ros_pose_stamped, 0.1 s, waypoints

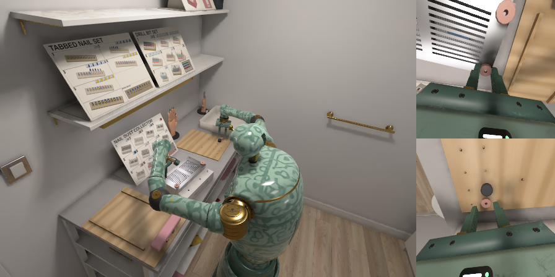R 488 -641 61, 0 1 -100, 98 17 0, 35. L 573 24 108, 1 1 -100, 9 100 1, 25. Base. Camera 12 754 971, 33 -77 -55, -90 -43 7
right_pose: {position: {x: 0.4877, y: -0.6413, z: 0.0611}, orientation: {x: -0.643, y: -0.766, z: -0.003, w: 0.004}}
right_gripper: {position: 0.0345}
left_pose: {position: {x: 0.5728, y: 0.0244, z: 0.1081}, orientation: {x: 0.043, y: 0.999, z: 0.004, w: 0.003}}
left_gripper: {position: 0.0249}
base: {forward: 0.0000, left: 0.0000, turn_left: 0.000}

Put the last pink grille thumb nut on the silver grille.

right_pose: {position: {x: 0.4884, y: -0.6419, z: 0.0562}, orientation: {x: -0.643, y: -0.766, z: -0.002, w: 0.000}}
left_pose: {position: {x: 0.5732, y: 0.0243, z: 0.1081}, orientation: {x: 0.041, y: 0.999, z: 0.003, w: 0.002}}
left_gripper: {position: 0.0185}
base: {forward: 0.0004, left: -0.0005, turn_left: 0.000}
